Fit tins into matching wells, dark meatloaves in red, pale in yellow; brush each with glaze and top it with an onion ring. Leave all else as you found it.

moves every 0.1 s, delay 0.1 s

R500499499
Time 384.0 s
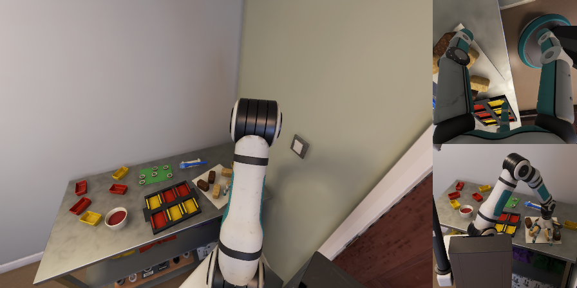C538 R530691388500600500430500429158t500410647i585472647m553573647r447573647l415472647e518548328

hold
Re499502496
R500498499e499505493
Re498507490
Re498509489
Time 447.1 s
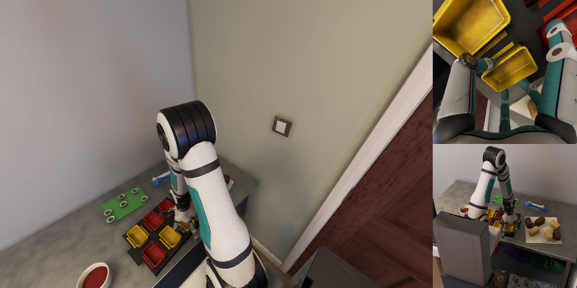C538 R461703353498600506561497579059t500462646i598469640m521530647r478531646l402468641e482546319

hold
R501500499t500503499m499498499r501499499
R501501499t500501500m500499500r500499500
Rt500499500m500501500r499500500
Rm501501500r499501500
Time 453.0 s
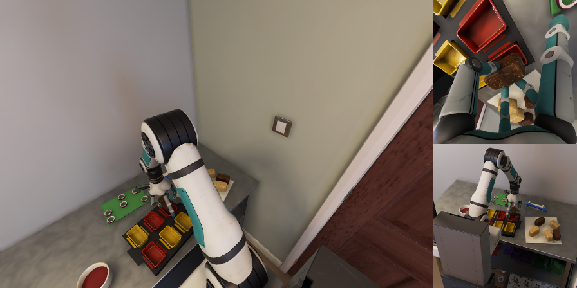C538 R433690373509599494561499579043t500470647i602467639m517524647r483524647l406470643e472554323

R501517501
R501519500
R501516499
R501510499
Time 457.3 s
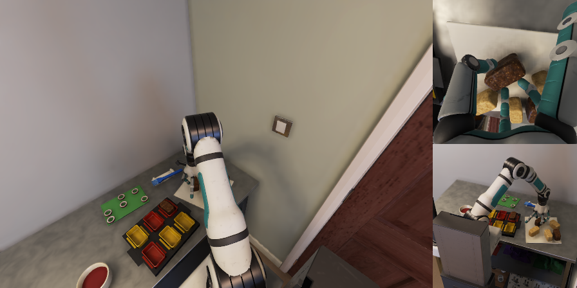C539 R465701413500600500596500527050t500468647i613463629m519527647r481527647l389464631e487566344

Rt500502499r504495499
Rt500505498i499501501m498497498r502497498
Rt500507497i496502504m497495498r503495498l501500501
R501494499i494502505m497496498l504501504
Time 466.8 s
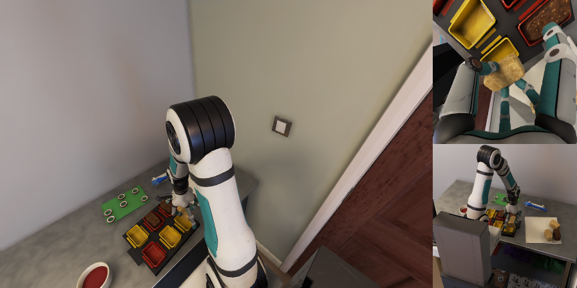C538 R459686357500600501562500579043t500470647i593470643m517523646r483524647l406470643e489540309

R496507494
R500502498
hold
hold
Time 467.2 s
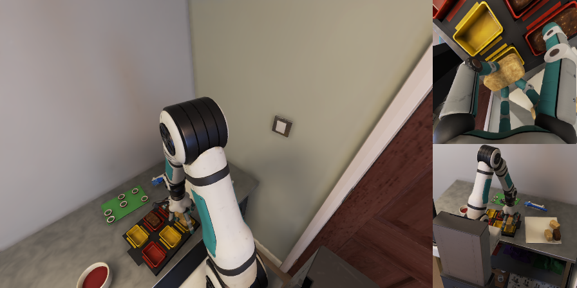C538 R457690355500600501562500579043t500470647i593470643m517523646r483524647l406470643e487540310

hold
R501501500
R502506500
R503512500500499500500
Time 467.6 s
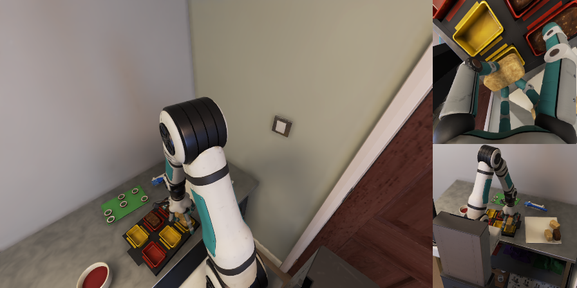C538 R457691355500600501562500579043t500470647i593470643m517523646r483524647l406470643e487541311

R502517500
R501519500
R501516500
R501510500
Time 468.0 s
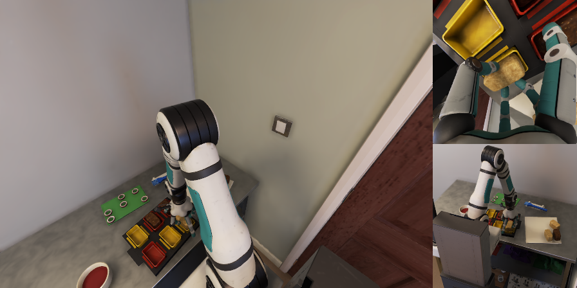C538 R457699355500600500561500579043t500470647i593470643m517523646r483524647l406470643e483545317

R501504499
hold
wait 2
R502500500t500504499m499498499r502497499
Rt500501500m500499500r500499500
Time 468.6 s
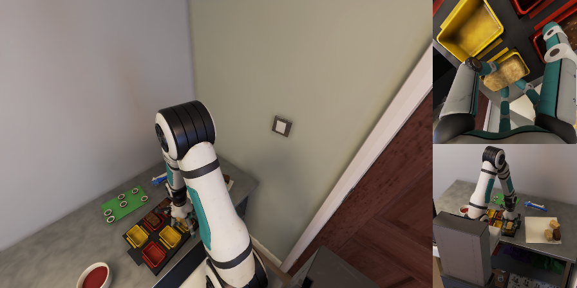C538 R457700355500600501561500579043t500470647i593469642m517523646r483524647l406470643e482546318

R501500500t500499500m500501500r500501500
Rr499501500
R501498499t500499500m501501500
R501495499m501501500r499501500
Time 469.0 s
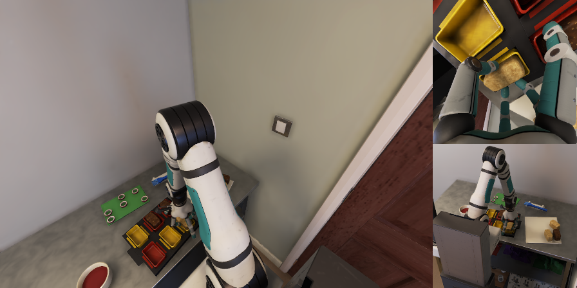C538 R457701355500600501561500579046t500468647i594469642m517525646r482525647l406470643e482546318

R501488500t500496500m503503500r497503500
R502476502t500494500i508497495m504505500r496505500l492497495
R503469507t500495499i511497493m503504500l488496492
R506470515500498500500i511496493l485495489
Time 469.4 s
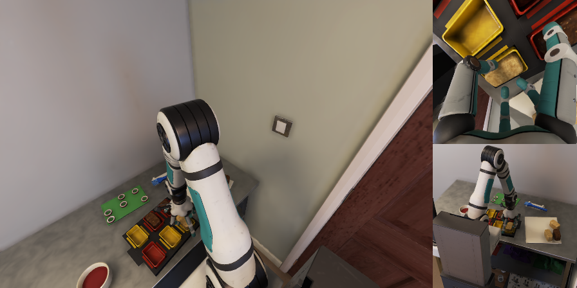C538 R458693355500600501561500579055t500464647i597468641m520528646r480529647l402468641e487541312

R509477524499494500500i512497492m501501500r499501499l491497493
R511488531499489500500i509497493l492498493
R513496537500485500500i506498495
R516499544500483500500i502499498l497499497
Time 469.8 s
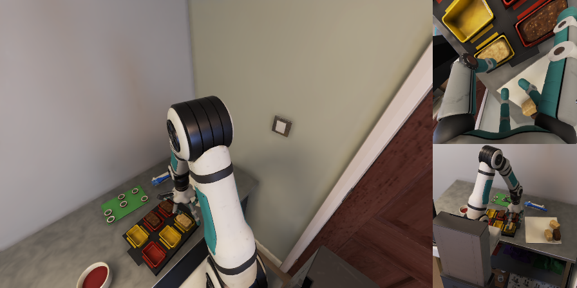C538 R461685367500600500551500586058t500463646i611464631m521530647r478530646l390464632e490542314

R517499549500483500500i504499496l498499498
R518499551501484500500i504499496
R518499551501484500500
R518499550500483499500i503499497
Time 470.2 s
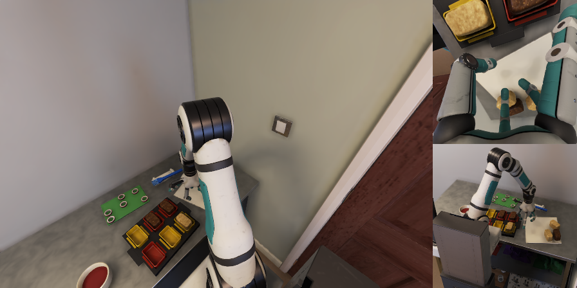C538 R469685388499600500528501596058t500463646i611464631m521530647r478530646l387464629e492548326

R518499550500483499500
R518499550501483500500
R518499550501484500500
R517500549501484500500
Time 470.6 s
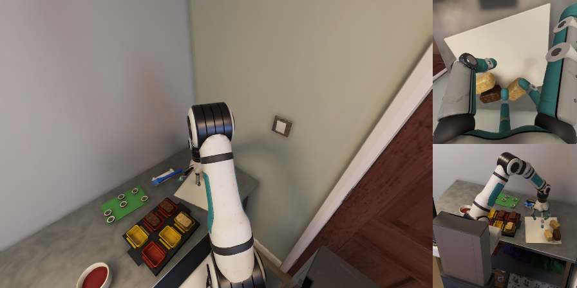C539 R476685411500600499502501600059t500463646i611464631m521530647r478530646l387463629e495557338

R515500544501484500500
R512500534501485500500
R509503525501488500500
R508509520
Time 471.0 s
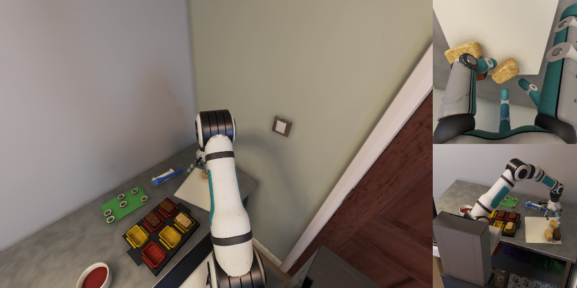C539 R482686428500600499479501598059t500463646i611464631m521530647r478530646l387463629e497566347

R506511515
R503507507500500500500
R500502501
hold
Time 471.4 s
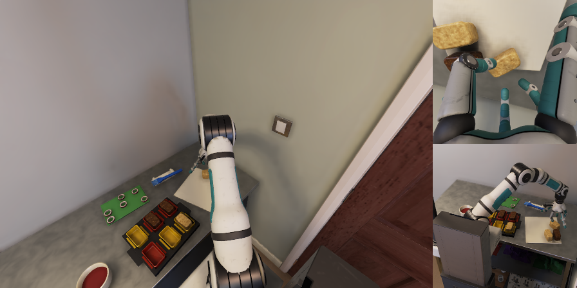C539 R484690434500600499476501597059t500463646i611464631m521530647r478530646l387463629e497571350

R500499498
hold
hold
R500503498501502500500
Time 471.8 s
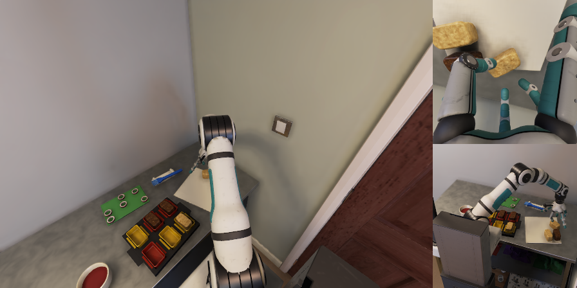C539 R484690434500600499476501597059t500463646i611464631m521530647r478530646l387463629e497570350

R501513497501507500500
R501521496501509500500
R501523497
R500518498t500502500i501499498m499498500r501498500
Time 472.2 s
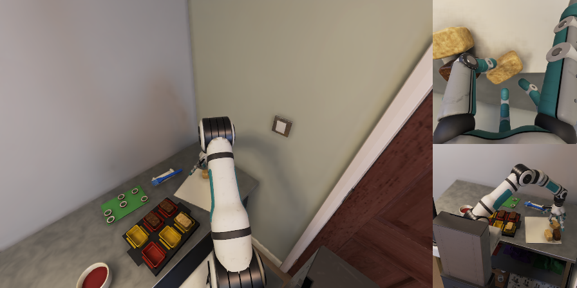C539 R484698433500600500485500599059t500463646i611464631m521530647r478530646l387463629e497574352

R500511498t500505500m497495500r503496500
R500504499t500509500m495492500r505493500
Rt500510500m496495500r506492500
Rt500501499i503500497m499499499r500499499l501500501
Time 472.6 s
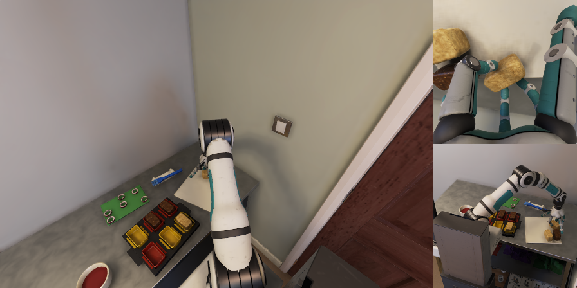C539 R484701433500600500485500599046t500470647i609464633m518525647r482526647l387463629e497575353

R501499498500501500500t500501498i500501500m499498498r500499498l506502505
Ri498501502r500499498
Rt500506499i497501503m497495499r503495499l506502505
R500494499i497501502l506502505
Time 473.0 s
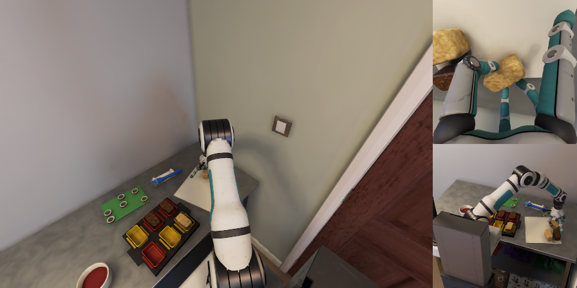C539 R484701433500600500486500599046t500469645i605466636m518525646r482525645l393465634e497575353

R500483499l506502505
R498472496t500505498i498501502l506502504
R495465488i495501503r502497499l506502504
R491466478500502500500m498496498l506502504
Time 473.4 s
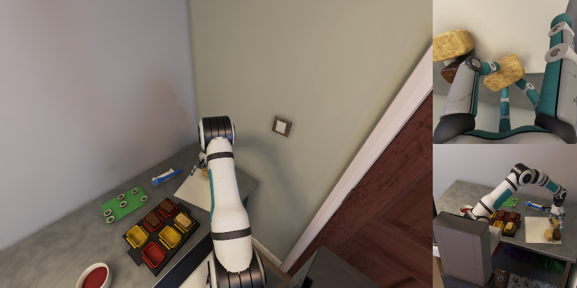C539 R483691430500600501486499599044t500470646i602467638m517524647r482524646l400467639e497569348

R488477470500507500500i497501502l506502504
R485490464500511500500i497501502
R483497458500512500500
R481498453500512500500
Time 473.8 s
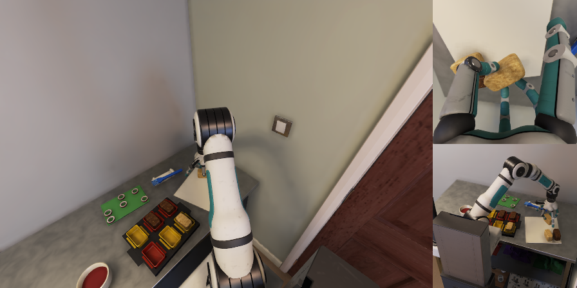C539 R477686416500600501500499600044t500470646i598468641m517524646r482525646l405469643e495557339

R480498451499511500500
R480498451499511500500
R480499451500512500500
R480499451500512500500
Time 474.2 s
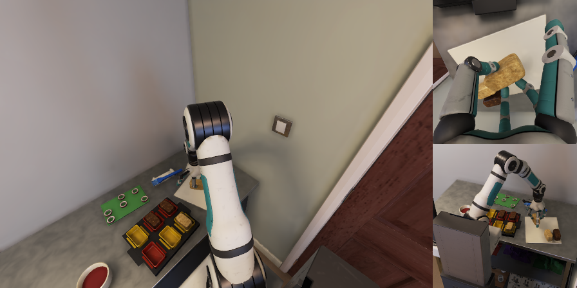C539 R468686395501600501517499598044t500470646i597468642m517524646r482525646l405469643e491549327

R480499451499511501500
R480499451499511501500
R481499451500511500500
R481498451500511500500
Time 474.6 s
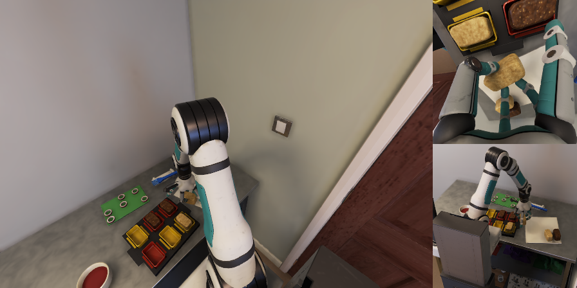C538 R459686373501600501534499594044t500470646i597468642m517524646r482525646l405469643e488543316

R480498451499512501500
R480499452499512501500
R481499452500511500500
R482499455500511500500t500505498m499496499r501496499
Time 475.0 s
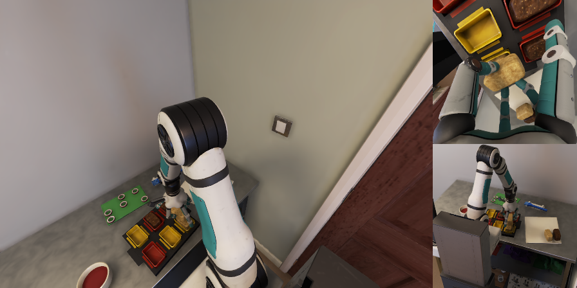C538 R450686352501600501550498587044t500470646i597468642m517524646r482525646l405469643e486539306

R485500462499511501500
R489503470499510501500
R492508478
R495511485
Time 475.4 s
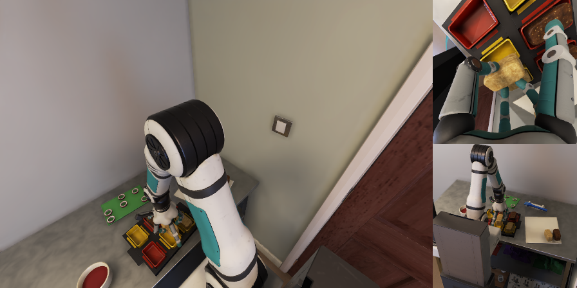C538 R444687338501600501561499579044t500470646i597468642m517524646r482524646l405469643e484538301

R498508493
hold
hold
hold
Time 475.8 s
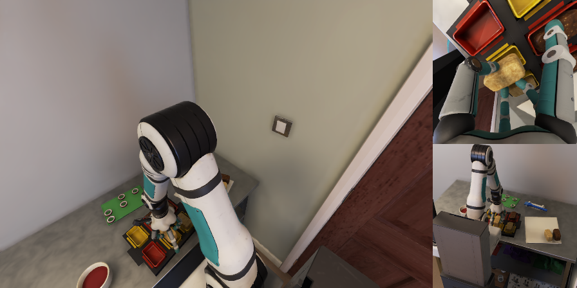C538 R444690336500600501561499579044t500470646i597468642m517524646r482524646l405469643e482539302

R501501501m497496498r503497498
R501506501499500500500
R501512501
R501517501
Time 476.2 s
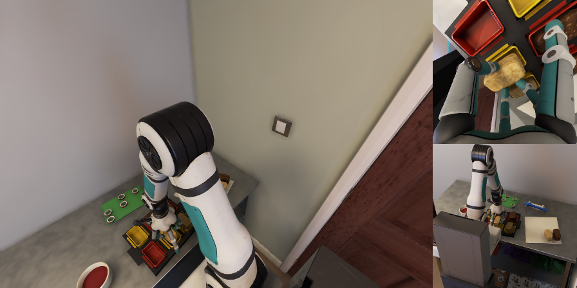C538 R443693337501600500561500579043t500470646i597468642m517524646r483524646l405469643e480541304

R501519501
R501516500
R502510500
R502504500
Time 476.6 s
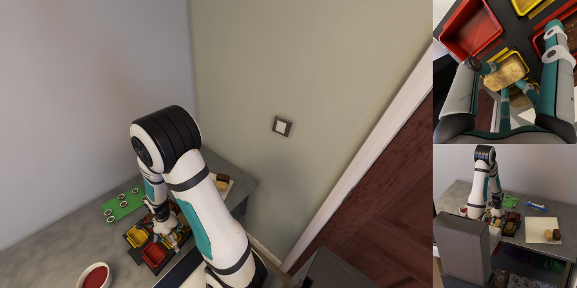C538 R444700337501600500561500579043t500470646i597468642m517524646r483524646l405469643e475545309

hold
hold
Rt500504499r501497499
R501500500t500502500m499499500r500499500
Rt500499500m500501500r500501500
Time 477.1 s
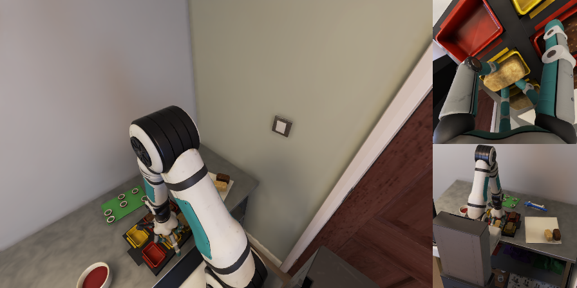C538 R444701337501600500561500579043t500470646i597468642m517524646r483524646l405469643e474545309

Rr500501500
Rm501501500r499501500
R501496500t500499500m501501500r499501500
R501492500t500498500m502502500r498502500
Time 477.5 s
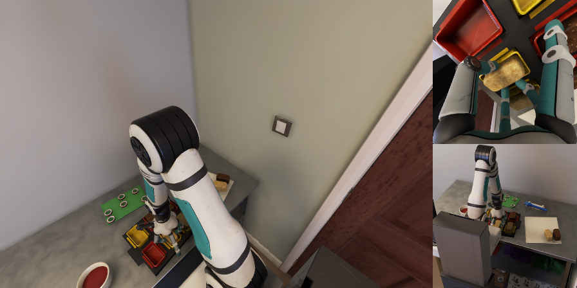C538 R444701337501600500561500579046t500468647i597468642m517525646r483526646l405469643e475545309

R502483500t500494500i504499498m504504500r497504500l496499497
R504473502t500499500i510497493m501501500r499500500l489496493
R511468513500499501500t500499500m502501500r499501500l487496491
R521471526499498501500r499500500l488496491
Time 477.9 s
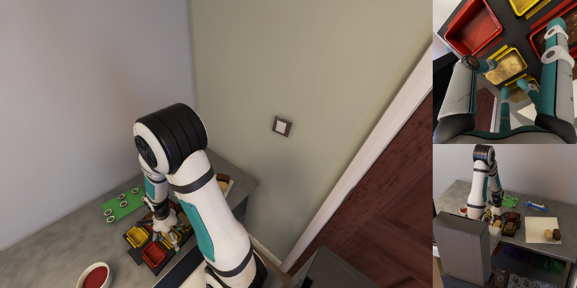C538 R445692338500600500561500580053t500465647i603467638m520528646r481528646l399467639e483540304

R528481536499496500500i504499496m501501500
R531493542499495500500
R532499543499495500500i504499496
R532500543499496500500i505498496
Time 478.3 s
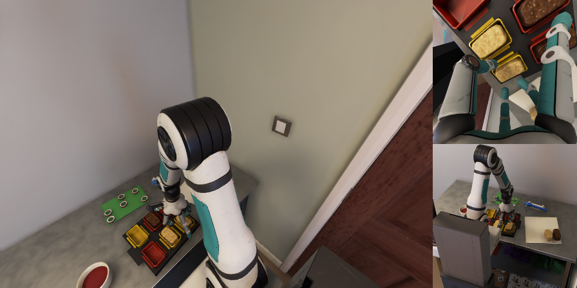C538 R456685354499600498556502583054t500465647i604467637m521528646r480528646l393465635e490539308

R533500543500496500500l496499497
R533500543500495500500
R533500543500495500500i504499497l496499497
R532499543500495500500i504499496l496499496
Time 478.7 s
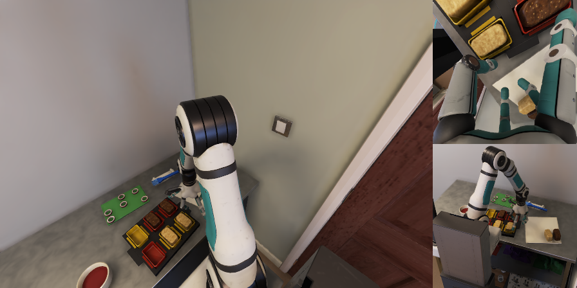C538 R470685373498600497550504587054t500465647i608465634m521528647r480528646l390465632e494543318

R532499542499495500500
R532499542499496500500i504499496l497499497
R532500543500496500500
R532500542500495500500i504499496
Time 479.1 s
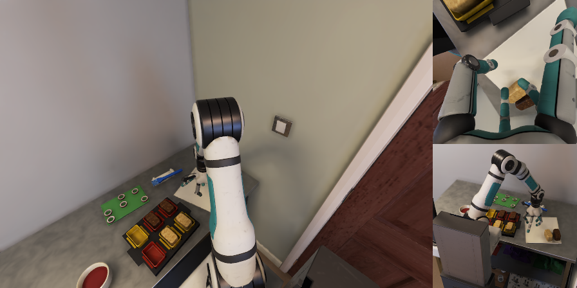C538 R484685392498600495544506590054t500465647i608465633m521528647r480528646l389464631e499548329

R533499542500495500500
R532499542500495500500
R532500542500495500500
R531501541500495500500i506498494
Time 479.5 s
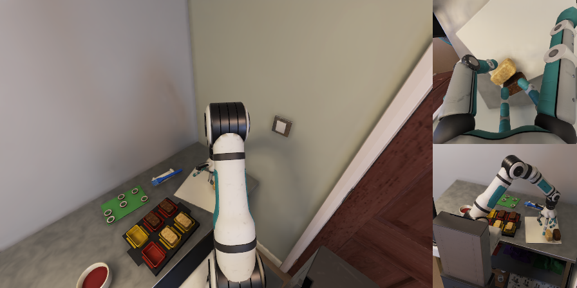C539 R498686411498600493536507593054t500465647i608465633m521528647r480528646l388464630e505557340

R525506532500496500500
R517511521i504498496
R508510510i504498496
R502504503
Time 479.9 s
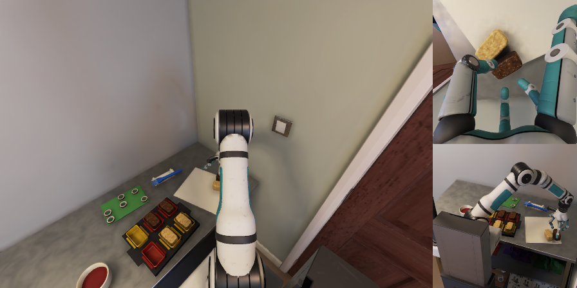C539 R507689423498600492532508594054t500465647i610464632m521528647r480528646l388464630e509565347

R500500499
hold
hold
R500500499
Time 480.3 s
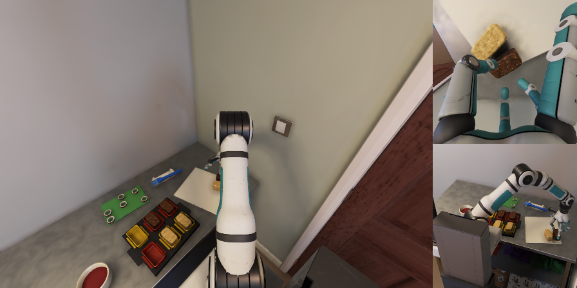C539 R508690424498600493532507594054t500465647i612463630m521528647r480528646l388464630e509565347

R499508498
R499517498501501500500
R499522498
R499522499t500501500i501500499m499499500l499499499
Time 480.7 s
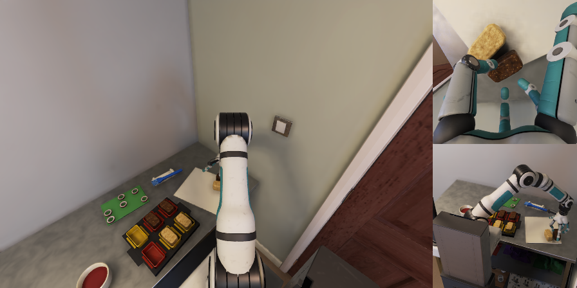C539 R507697424498600494533507594054t500465647i612463630m521528647r480528646l388464630e508568350

R499515499t500505500m497497500r502497500
R500507499m497496500r504494500
Rt500505500m497496500r502497500l499500499
Rt500499500m497496500r502496500
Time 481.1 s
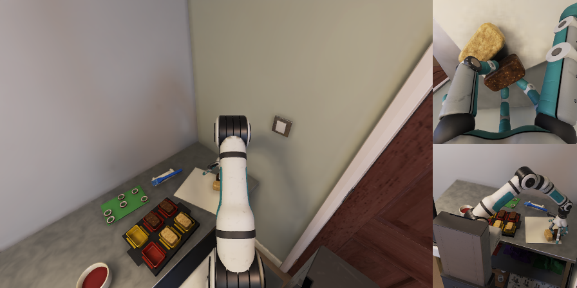C539 R507701424498600494533507594046t500469647i611464631m518525647r482525647l387463629e508571351

Rm497496500r499501500
Rt500504498m499498499r501498499
Rt500509497i499500501m498497498r503496498l501500501
R500490498i496501504l504501504
R499477498t500507498i494502505m498496498l506502505
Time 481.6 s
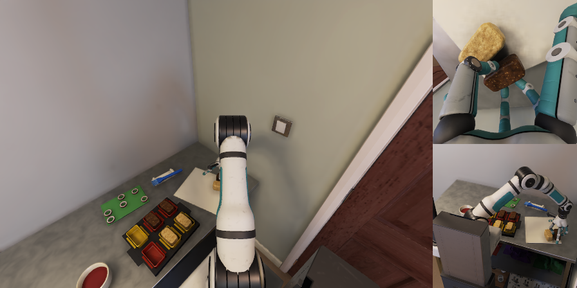C539 R507700423498600494533507594044t500470646i610464632m517524646r483525646l390464632e508570351

R494466491t500505498i494502505l507502505
R486461480500501500500i495502504l506502504
R477471468500503500500i495502504l506502505
R471486460499504500500l506502504
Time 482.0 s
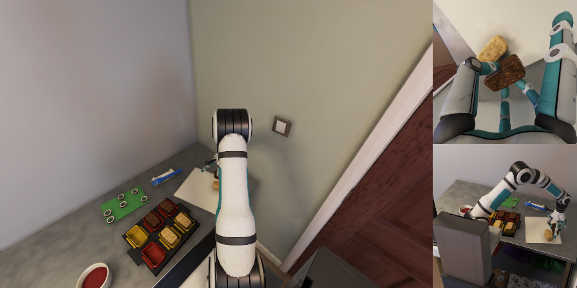C539 R501686416498600494535506594043t500470646i603466637m517524646r483525646l397467637e506558341

R468496456499504500500i497501502l506502504
R468498456500504500500l500500499
R469499455500504500500
R469499455500504501500i498500501l493498495
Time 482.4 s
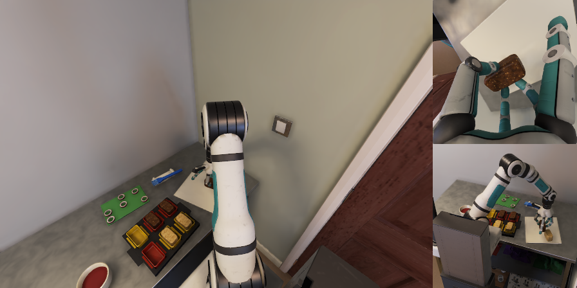C539 R487686397498600494541506591043t500470646i600468640m517524646r483525646l404469643e500550331

R468499455500504501500
R468499456499504500500i497501501
R468499456499504500500
R469499456499504501500i497501502
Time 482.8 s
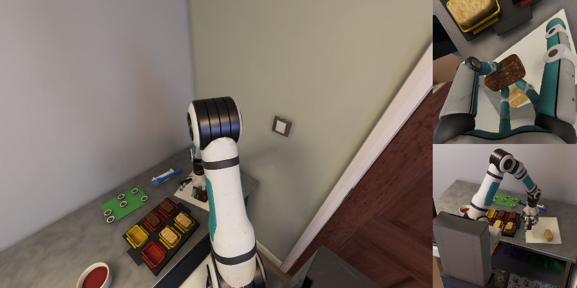C538 R473686378498600494546506588043t500470646i597468641m517524646r483525646l403469642e495544320

R469498456500503501500i496501502
R469498456500503500500
R469499456499504500500
R469499457499504501500
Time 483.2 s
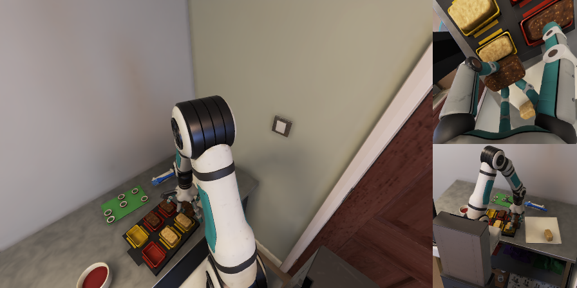C538 R459686359498600495551506586043t500470646i593469643m517524646r483525646l403469642e490540311

R469499456500504501500
R468498456500504501500
R468499456499504501500
R469499457499503501500
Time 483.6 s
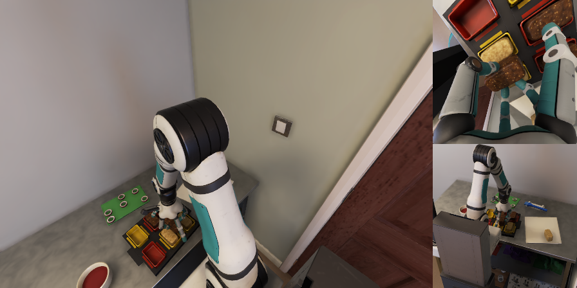C538 R445686339497600495556506582043t500470646i593469643m517524646r483525646l403469642e486538302

R469499457499504500500
R469499458499505500500
R475504466
R483510477500501501500
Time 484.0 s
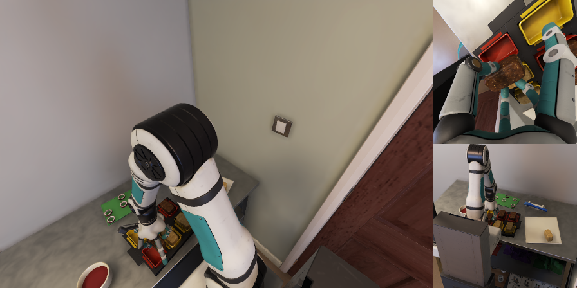C538 R432686322497600495561506579043t500470646i593469643m517524646r483524646l403469642e481538296

R491509488
R498504496499500501500
R501501500
hold
